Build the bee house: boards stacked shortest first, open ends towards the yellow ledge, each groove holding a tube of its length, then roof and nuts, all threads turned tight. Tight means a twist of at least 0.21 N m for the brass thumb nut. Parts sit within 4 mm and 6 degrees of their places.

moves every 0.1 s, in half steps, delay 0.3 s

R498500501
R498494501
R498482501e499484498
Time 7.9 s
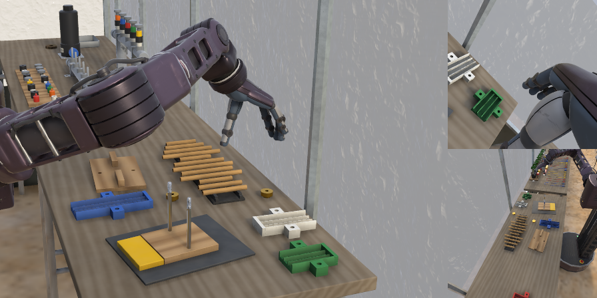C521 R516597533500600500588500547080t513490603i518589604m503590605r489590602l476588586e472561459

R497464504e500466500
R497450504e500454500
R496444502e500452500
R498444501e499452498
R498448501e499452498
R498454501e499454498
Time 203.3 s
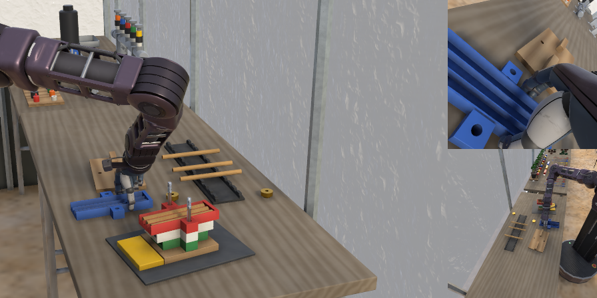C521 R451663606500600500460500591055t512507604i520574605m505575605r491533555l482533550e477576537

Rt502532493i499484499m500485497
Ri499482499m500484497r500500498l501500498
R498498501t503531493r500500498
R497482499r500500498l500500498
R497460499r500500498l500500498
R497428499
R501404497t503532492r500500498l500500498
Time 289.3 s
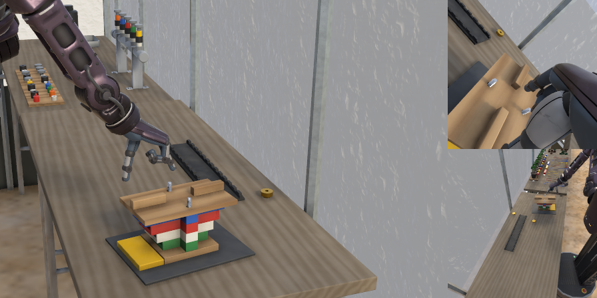C521 R471619552503600500586497551059t512490603i513587604m506537563r492534556l482532550e409526522

hold
hold
hold
hold
R501504522500492500500t500513501i499492501
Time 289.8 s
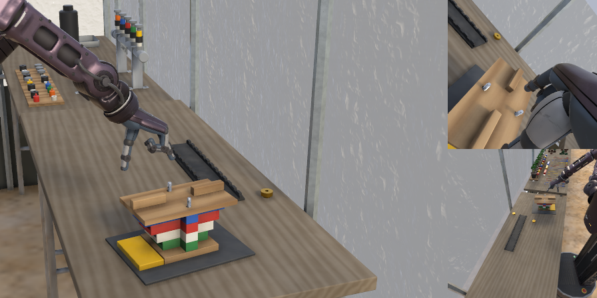C521 R471616551503600500586497551059t512490603i513587604m506537563r492534556l482532550e403530517

R504508542500480500500t500517501i499488501
R506516570500464500500i500488500
R509520591500454500500t500512500
R508524607499446503500i500493499
R509526613499442503500t501506500i500498500
R511526617498440501500t501514499i501488500m500500498r500500498l500501499
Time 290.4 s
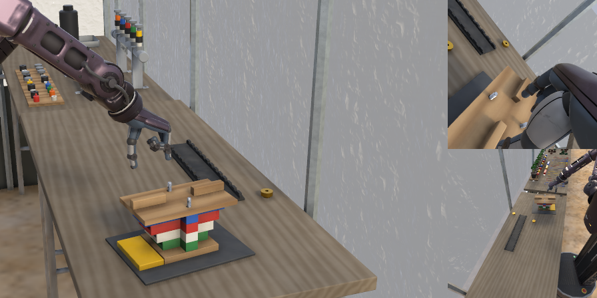C521 R471618560503600501577497564037t512506604i513574606m506537563r492534556l482532550e409537515

R509528613500440500500t500501500i500496500m499500500r499500500l500501500
R510534610500440500500t501512498i501485498m500500498r500500498l500500499
R508540607501440502500t500495500i500501500m500500501r500500501l500500501
R508550598500440500500
R508560591500440500500i499506501
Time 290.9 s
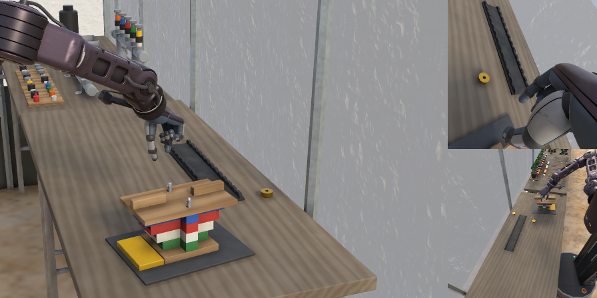C521 R474625587501600501537499593020t513517604i513564605m505537562r492534555l482533549e430556519

R506574583500440500500
R504582573498442501500
R501588559497452499500
R502586546499462498500
R499572527499478498500
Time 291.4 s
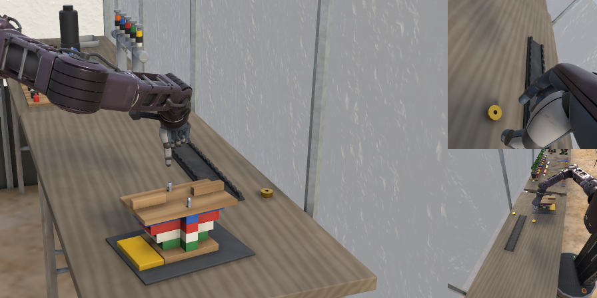C521 R476639609500600501487499599024t513514604i513565606m505537563r492534556l482533550e448580535

R499550512499490498500
R498526501
hold
hold
hold
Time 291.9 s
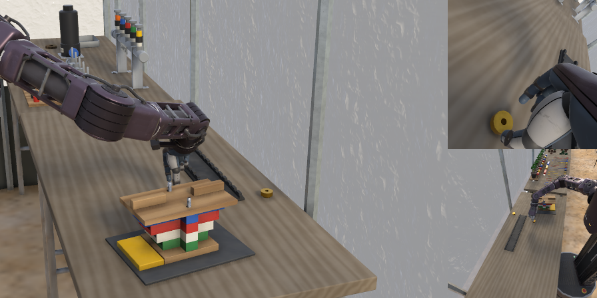C521 R477656617500600500465500594025t513513604i512565606m505537563r492534556l482533550e452591545

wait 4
R498512501
R500524500t500505501i500494500
R498532501
R498528501t500505500i500494500
R498518501t500505500i500494500
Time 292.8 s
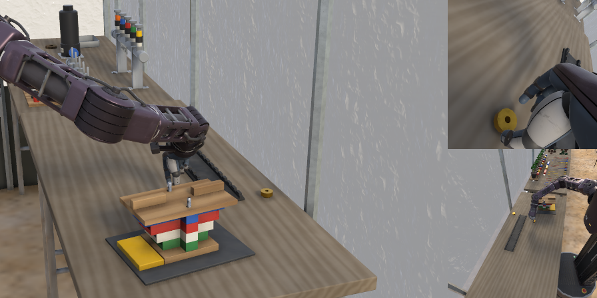C521 R477658616500600500465501594025t513513604i512565606m505537563r492534556l482533550e452592545

R498506501t500505500i500494500
Ri500493500
Rt500504499i501495499
Rt501510497i502490497m500500498r500500498l500500498
R498498501t501516495i502485494m500500497
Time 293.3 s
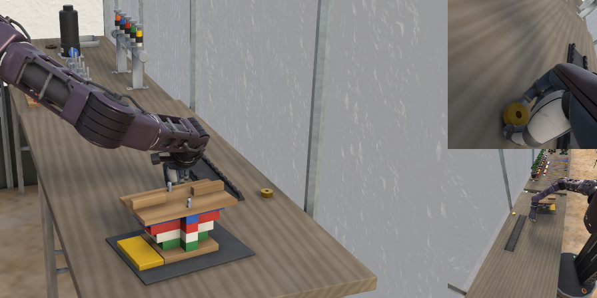C521 R477663616500600500465500594015t513520605i512557606m505537563r492534556l482533550e451594546

R498482501r500500497l501500498
R498460501t501517495i502484495m500500497l501501498
R500430496500502500500t501516496m500500497r500500498
R502408486500506500500r500500498l500500498
R504396467500514500500m500500497r500500498l500500498
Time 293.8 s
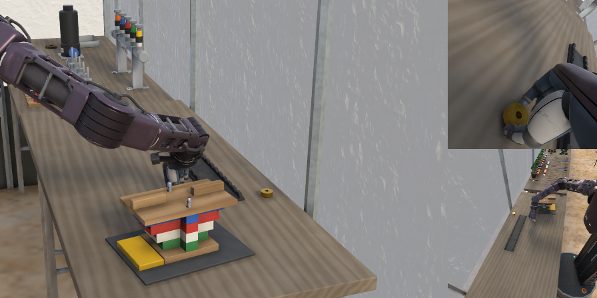C521 R477661616500600500465500594013t513520604i512555605m506537560r492534553l482533548e452593545

R507396450500520500500
R510408436501524502500m500500497r500500498l500500498
R512418426501526502500
R514436416500526500500
R517454410500526500500m500501498r500501498l500501499
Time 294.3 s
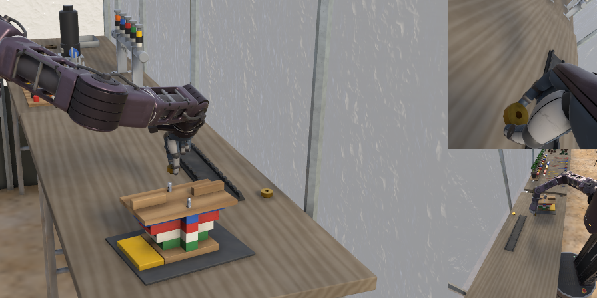C521 R478639609500600500474501597013t513520604i512555605m506537556r492533551l482534545e447579534

R517472406500526500500
R518484403500524500500e457454465
R518492403500522500500
R517496406500522500500
R517498406498522501500r499501499
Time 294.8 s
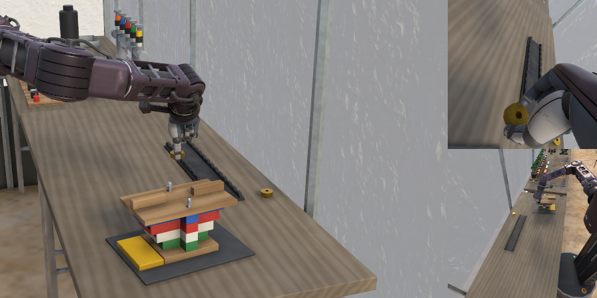C521 R482627587500600500496500600013t513520604i512555605m506538553r492534548l482535543e436563522

R517498406498522501500
R516496408500522500500
R516496413499520498500
R513498430499516498500
R510498451498512501500
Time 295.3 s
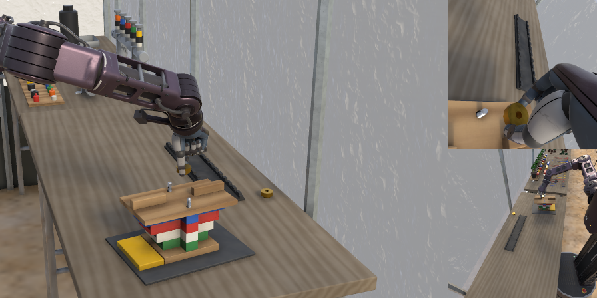C521 R487626564500600500515500599013t513520604i512555605m506538552r491535547l482535543e428557518

R504500476
hold
hold
R499498503
hold
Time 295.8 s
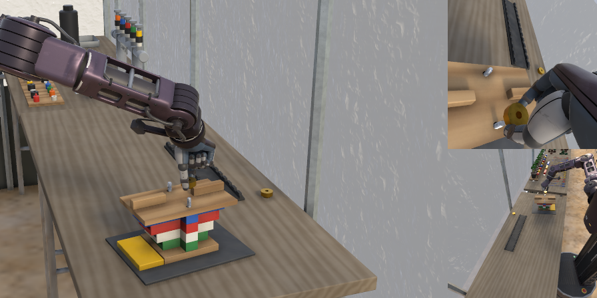C521 R489626550500600500525500597013t513520604i512555605m506538552r491535547l482535543e426556517

R501500502
R499506503
R499510503
R499512503
R499510503
R500510504
R500510504
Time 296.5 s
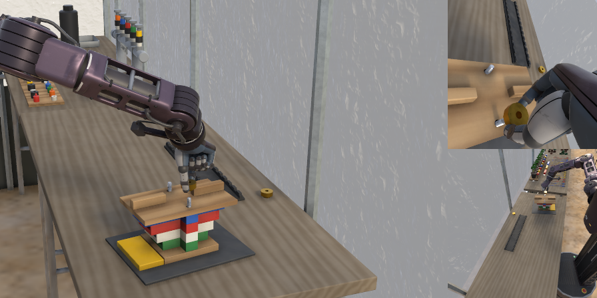C521 R489627550500600500525500597013t513520604i512555605m506538552r491535547l482535543e427556517

R499512503
R498512501
R499510503
R499510503
R499510503
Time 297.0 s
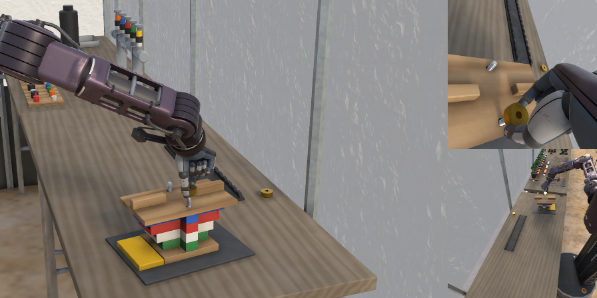C521 R489630550500600500525500597013t513520604i512555605m506538552r491535547l482535543e427558517

R498512501
R499510503
R499510503
R499510503
R499508503
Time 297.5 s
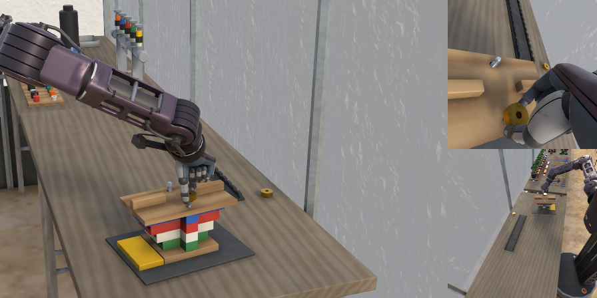C521 R489633550500600500525500597013t513521604i512556605m506538552r491535547l482535543e428559518

hold
R499498503
hold
hold
hold
hold
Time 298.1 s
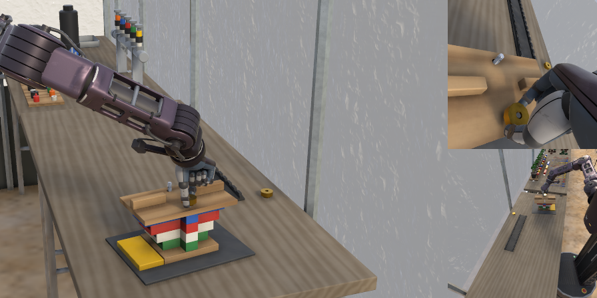C521 R489634550500600500525500597013t513521604i512555605m506538552r491535547l482535543e429559518

hold
R498500501t503523492i504478492m500500501r500501500
Rt505536484i507467483r500501501e499508498
Rt506542477i509461475r500501500e496516495
Ri509460475e492524493
Rt506542477
Re496518495
R499500503500502500500t505536482i508463480e493518494
R499500503500532500500t502516495i503483495e476506487
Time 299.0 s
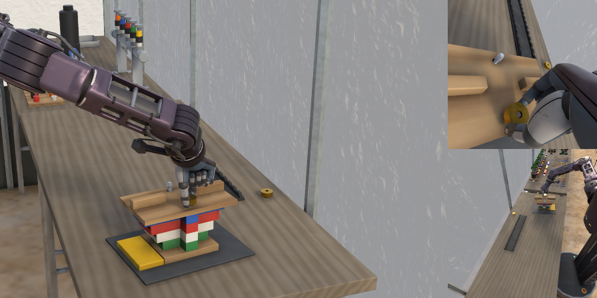C521 R489634550500600500526500597011t513523604i512556605m506538553r491536547l482535543e427562517

R498500501500570500500t500499500i500501500
R498500501500588500500i500501500
R498500501500582500500t500501500i499499500
R500498500500572500500t500502500i500498500m500499505r500498504l500499503
R500498500500562500500t501512498i502489497m500499508r500498507l501498506e509440515
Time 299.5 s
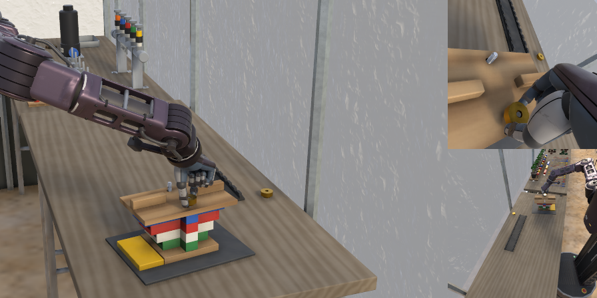C521 R489634550500600500552500585014t512521604i513558606m506538553r491536547l482535543e421560514

R499498503500550500500t502522493i504477492m500499505r500499504l501499504e519446522
R498500505500540500500t503529489i505469487m500500499r500501500l501500500e513470514
R497498504502538499500t504531487i505469486r500500498
R499498503502538499500i505469486r500500498l500500498
R499498503500542500500t505528488i504472488m500500497r500500498l500500498
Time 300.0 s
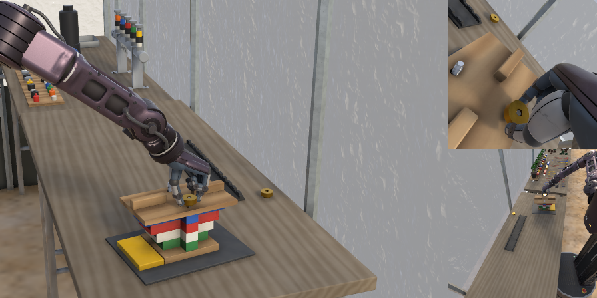C521 R489635550499600500588501548011t512523604i513558605m506536560r491534553l482533548e423548517

R499500503498564501500t505525491i505475491r500500498
R501498502499588498500t504520493i503479493r500501498l500501498
R500498504499604498500m500501498r500501498
R501498506499606498500t511528488i493471486
R501498502500608500500t511532486i500468484l500501499
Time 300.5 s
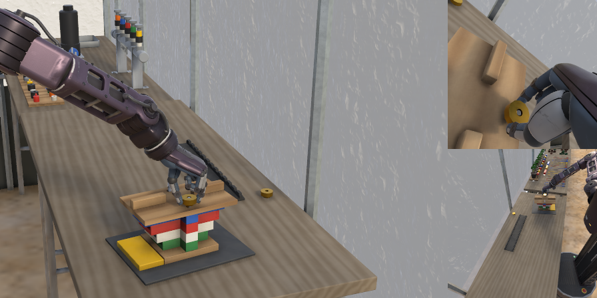C521 R489635549499600500600501508009t509525604i524556606m506537555r492535549l482534545e420556514

R500498500500602500500t507524492i501476491
R500496500500576500500t501509498i502492498
R500498500498546501500t496500499i503502500l500499501e533500522
R500498500498526501500t497498499i503504500e530478521
R498500501498522501500t498499499i501505500e528468522
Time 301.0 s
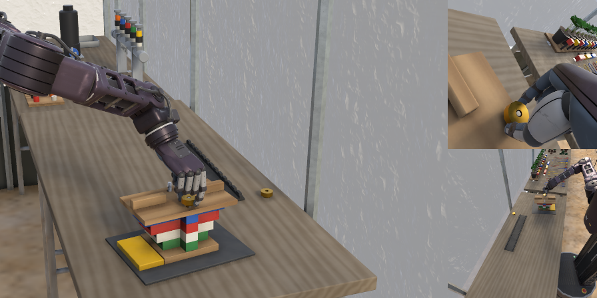C521 R489634550500600501571500429012t513522605i513557605m506538553r492535548l482535543e432564519

R499500503500520500500i501503500e527462525
R499500503500520500500i500499501e525466526
R499500503500520500500e522468523
R499500503500520500500i500499500e518476520
R499500503500520500500m500500501e518482520
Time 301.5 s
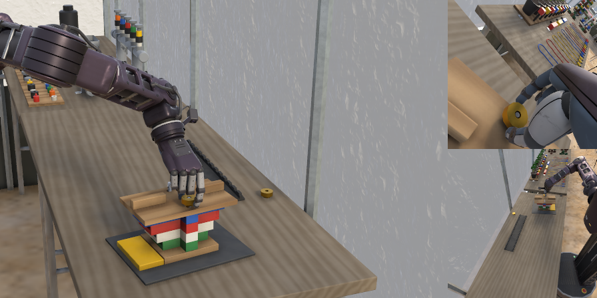C521 R489634549501600500553499415018t509519604i516561605m506538553r492536548l481534544e438557525

R499498503500520500500e518484520
R501500502500490500500e512450525
R502500504500438500500e496418524
R501500502500396500500t501501500
R498496501500380500500
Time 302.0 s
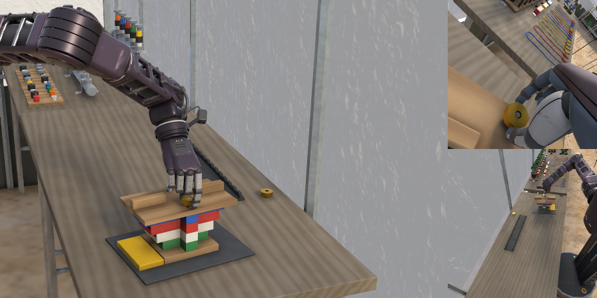C521 R489634550501600500538500408017t509519604i516560606m506538554r492536548l481534544e443551530

R496498500500376500500
R496498502500376500500t500502500
R498500501500376500500t499503500
R498500501498376501500
R496500502498378501500
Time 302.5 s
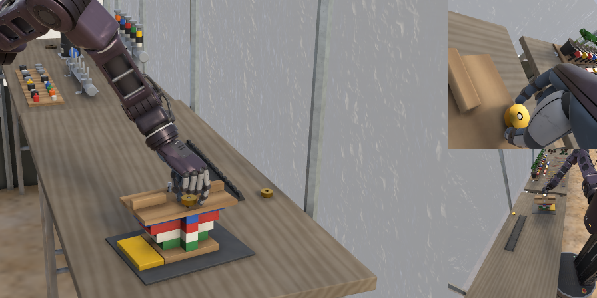C521 R490634550501600500596499470018t510518604i516560606m506538554r492536548l481534544e435536530

R498500501500376500500
R499500503500376500500t498502499
R499500503500376500500t499500500
R497500504500376500500t503503501i496496500m499499508r500498508l501499506e535580499
R498500505501376502500t504507499i497493498
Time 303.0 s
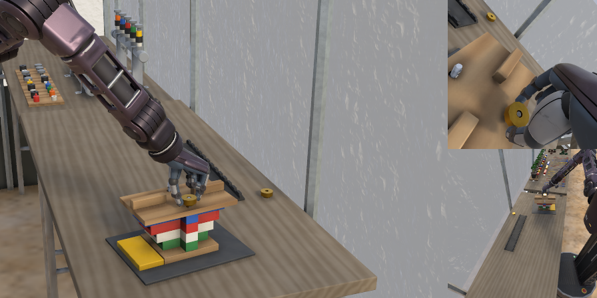C521 R489634550500600500574500567016t509520604i516560606m506538554r492536548l481534544e429545521

R497500504501424502500t505523492i500477492m500499505r500499504l501500503
R497500504501512502500t505537482i505465482m500500498r500501498l500501498
R497498504500586500500t504537481i507464481r500500497
R497496504500616500500t504540478i507462478r500500498
R497498504501622502500t505539479i506463479m500500497r500500498l500500498
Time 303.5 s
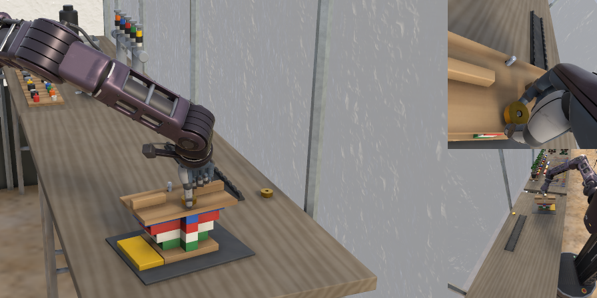C521 R490635550500600500498500600011t513523604i512558605m505536561r492534554l482533549e434557522

R499498503501622502500t506535483i505466483r500500498
R501498502500620500500t508530487i504471487r500500498
R503496501499620498500t509524491i502476491m500500498r500500498l500501498
R504496500499620498500t508520494i501481494m500500498r500501498e539458550
R504498498497620499500t506516496i502485496
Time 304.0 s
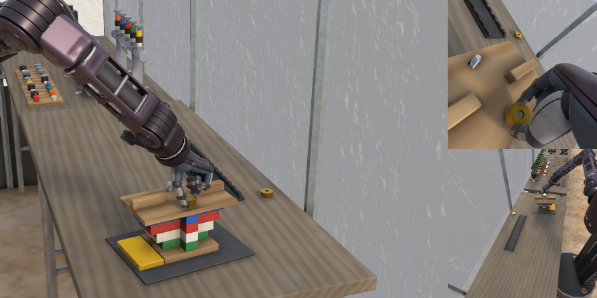C521 R489635550499600501580500559010t506524603i515557605m505536556r492534550l482534545e429540523

R502498499497618499500t503512497i502489497m500501498r500501499l500501499
R500498500498620501500t502510498i502493499r500501499
R499498498500618500500t501505499i501496499m500501500e539536517
R497498499500620500500t500501500i499500500m500499501r500499500l500499501e539550513
R498498501498570501500t501498500i499502500r500499501
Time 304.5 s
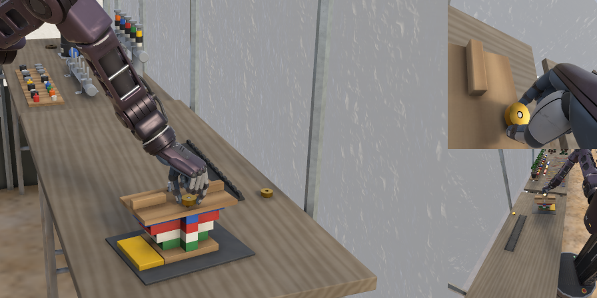C521 R489635550500600500593500464013t509522604i513557605m505537553r492535548l481535543e439536533

R498500501498486501500t501497500i499504500e500490504
R500498500499414498500t501497500
R498496501500386500500i500501500
R496498502500380500500t500499500i500499500
R498500501500380500500
